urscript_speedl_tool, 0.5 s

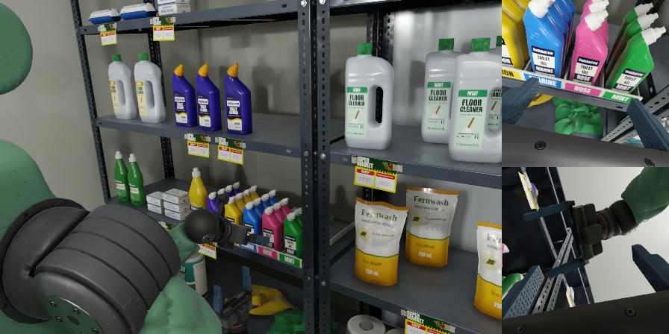R -89 643 1024, 0 -100 0, -63 0 -77, 110. L -35 537 1089, 55 48 68, 78 0 -63, 110. Base. Camera 642, -2 29 96, 100 6 0

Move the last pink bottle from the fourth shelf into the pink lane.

speedl(in_tool([0.001, 0.003, 0.000, 0.00, 0.00, 0.00]), a=5) # right
rq_move(1) # right
speedl(in_tool([-0.020, -0.003, -0.034, -0.02, -0.02, 0.00]), a=5) # left
rq_move(0) # left
set_base([0.000, 0.000, 0.000])
